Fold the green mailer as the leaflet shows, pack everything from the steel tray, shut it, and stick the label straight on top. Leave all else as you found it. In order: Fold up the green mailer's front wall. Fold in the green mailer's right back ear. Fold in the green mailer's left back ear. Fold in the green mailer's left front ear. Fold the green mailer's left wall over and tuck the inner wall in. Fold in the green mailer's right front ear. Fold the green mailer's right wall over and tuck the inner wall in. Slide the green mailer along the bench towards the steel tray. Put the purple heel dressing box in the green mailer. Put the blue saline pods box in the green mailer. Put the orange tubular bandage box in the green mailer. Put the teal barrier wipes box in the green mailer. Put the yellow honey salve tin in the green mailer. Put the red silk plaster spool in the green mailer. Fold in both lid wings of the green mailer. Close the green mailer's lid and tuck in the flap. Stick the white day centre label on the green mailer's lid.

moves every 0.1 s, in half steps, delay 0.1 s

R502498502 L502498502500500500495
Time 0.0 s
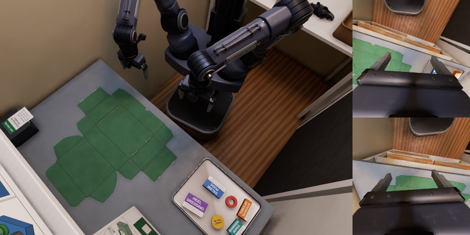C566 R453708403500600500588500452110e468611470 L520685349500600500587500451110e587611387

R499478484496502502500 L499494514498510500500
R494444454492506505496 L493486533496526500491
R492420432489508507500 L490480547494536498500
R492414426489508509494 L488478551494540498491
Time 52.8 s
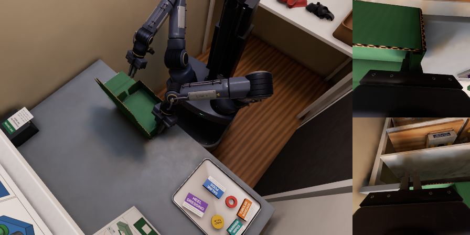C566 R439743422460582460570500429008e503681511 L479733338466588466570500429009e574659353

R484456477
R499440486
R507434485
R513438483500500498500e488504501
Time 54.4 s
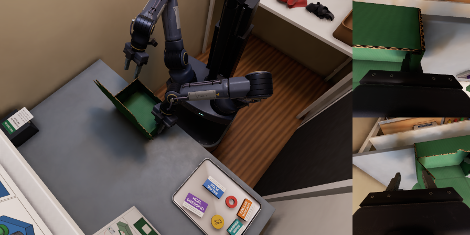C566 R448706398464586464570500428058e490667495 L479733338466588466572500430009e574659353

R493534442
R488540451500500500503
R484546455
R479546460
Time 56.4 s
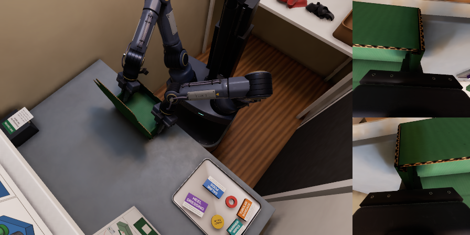C566 R436732380465586463570498429010e481657471 L479733339466588465572500430009e574659353

R502510500502502500495
R502510500502502500495
hold
hold
hold
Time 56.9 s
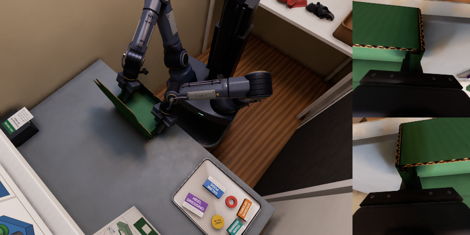C566 R436732380464586463571500430009e481657471 L479733339466588465572500430009e574659353

R502516500500504498507
R502524500
R502530500
R502534500500504500507
R500532500500502500507
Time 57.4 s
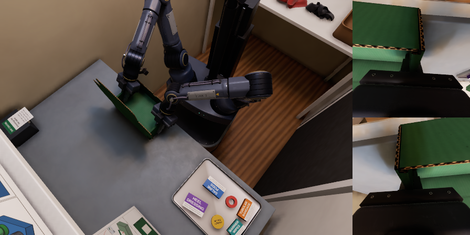C566 R436733380465586464571499429010e481657471 L479733339466588465572500430009e573659353

R500530500500502502510
R498528500502502506507
R496524500505502512500
R494522500505502516500
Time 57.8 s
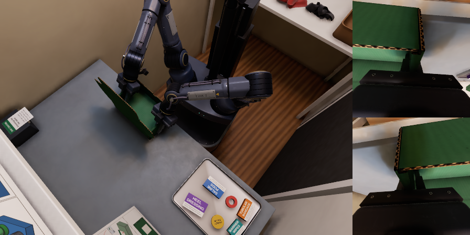C566 R436734380466588467570501429020e480656469 L479733339466587465572500430009e573659353

hold
R498516496494502504497
R501512492486502497500
R500510494488504499497
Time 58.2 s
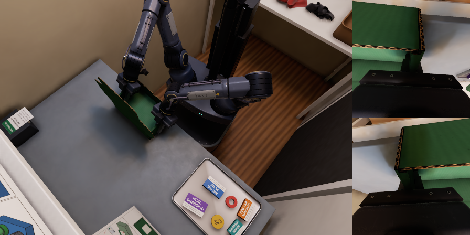C566 R436734381464588469571504430014e480656469 L479733339466587465572500430009e574660353

R498512496
R498512498496502504497
hold
hold
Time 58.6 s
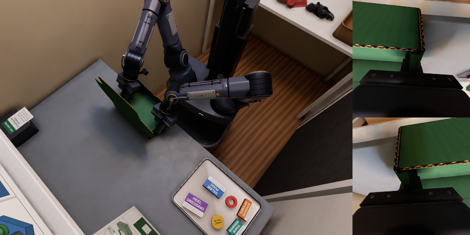C566 R436734380466587465570499429010e481657470 L479733339466587465572500430009e574660353

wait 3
R500504498496500502495 L500502500496500502500
R502496498498500500495 L502494498498500500500
R511486485498500500495 L509484485
R519478468 L519476468
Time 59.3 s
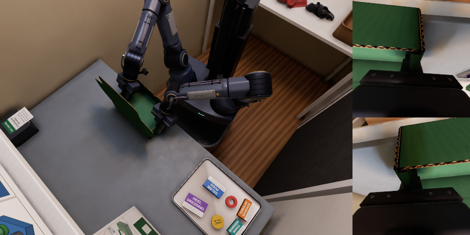C566 R436734380467588465570499429010e481657470 L479733338466587465572500430009e574660354

R530480451 L530482455
R535492443 L536494445502498500500
R540496430 L541498434
R542498426 L544498430
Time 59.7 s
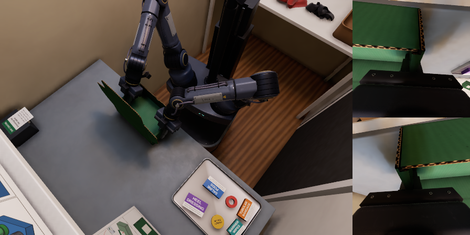C566 R441731371467588465571499429009e478656464 L484730329466587465572500430009e580659353

R546498422 L546498426
R546498422 L546500424
R546498420 L546498424
R546498424 L546498426
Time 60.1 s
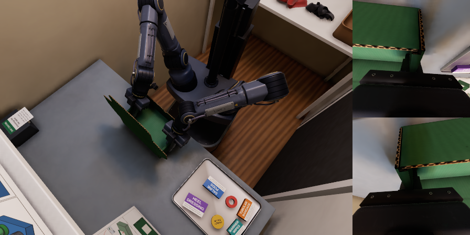C566 R449730357467588465571499429009e474655450 L492730316466587465572500430009e587659352

R540498430 L541498434
R537500437e509502437 L537500441
R532506447 L530508449
R525512460 L523514462
